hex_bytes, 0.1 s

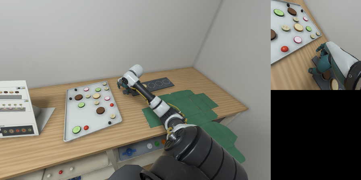R -74 519 572, 0 100 0, -74 0 68, 50, tips 15 2 124, 15 91 126, 6 43 74, -10 40 66, -21 39 59. Base. Head -46 40. Camera 586, 2 67 74, 100 -3 0

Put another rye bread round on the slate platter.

9328148007FD800826782800800800800800800800800800800800800800800800800800800800800
